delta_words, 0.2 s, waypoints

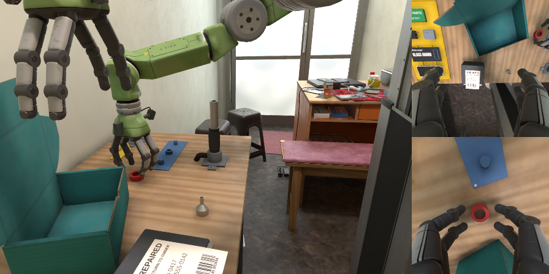R -198 336 676, -1 100 0, 88 1 -47, 51, tips 18 -33 147, 18 33 147, -18 33 146, -18 -33 146. L -159 71 362, 0 100 0, 23 0 97, 126, tips 18 74 147, 18 -74 147, -18 -74 147, -18 74 147. Base. Camera 374, -1 36 93, 100 3 0

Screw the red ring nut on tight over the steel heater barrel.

R left 2 down 14 close 11t500505500i500494499m500495500r500505500 L right 0
